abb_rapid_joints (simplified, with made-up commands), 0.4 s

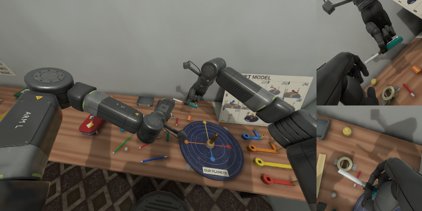R joints 87 25 -68 76 78 -89 66, 566 -67 153, -45 36 -82, 84 -13 -52, 4, tips 18 33 107, 18 59 109, 7 45 63, -10 43 56, -21 42 51. L joints 106 27 -114 127 14 -79 103, 499 16 153, 51 -7 -86, -82 26 -51, 14, tips 17 -26 106, 17 -67 108, 6 -43 74, -10 -40 67, -21 -39 60. Torso joints 215. Head 9 38. Camera 139 13 554, 70 12 -70, 15 -99 -2
T_ROB_R: MoveAbsJ [87.0,24.6,-68.4,75.9,78.4,-89.5,66.3], v10, fine, tool0;
T_ROB_R: g_MoveTo 3.9;
T_ROB_R: Set_thumb [17.7,33.2,107.3];
T_ROB_R: Set_index [18.2,58.9,108.6];
T_ROB_R: Set_middle [6.5,45.3,62.7];
T_ROB_R: Set_ring [-10.0,43.3,56.4];
T_ROB_R: Set_little [-21.4,41.6,51.3];
T_ROB_L: MoveAbsJ [105.6,26.7,-113.8,126.8,14.1,-79.0,103.1], v10, fine, tool0;
T_ROB_L: g_MoveTo 14.0;
T_ROB_L: Set_thumb [16.8,-25.9,106.3];
T_ROB_L: Set_index [17.3,-66.6,107.6];
T_ROB_L: Set_middle [5.7,-43.3,74.0];
T_ROB_L: Set_ring [-9.9,-40.1,66.6];
T_ROB_L: Set_little [-20.9,-39.3,59.7];
Set_torso [214.7];
Set_head [8.6,37.7];

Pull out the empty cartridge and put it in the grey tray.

T_ROB_R: g_MoveTo 0.0;
T_ROB_R: Set_thumb [20.5,58.0,89.3];
T_ROB_R: Set_index [23.6,35.6,91.2];
T_ROB_R: Set_middle [6.5,45.4,62.7];
T_ROB_R: Set_ring [-10.1,43.5,56.0];
T_ROB_R: Set_little [-21.0,41.7,51.4];
T_ROB_L: MoveAbsJ [103.2,27.9,-116.2,123.5,0.1,-78.1,106.7], v100, fine, tool0;
T_ROB_L: g_MoveTo 11.3;
T_ROB_L: Set_thumb [17.2,-27.2,105.5];
T_ROB_L: Set_index [17.4,-64.8,107.6];
T_ROB_L: Set_middle [6.3,-44.4,74.1];
T_ROB_L: Set_ring [-9.9,-40.1,65.6];
T_ROB_L: Set_little [-20.9,-38.3,59.8];
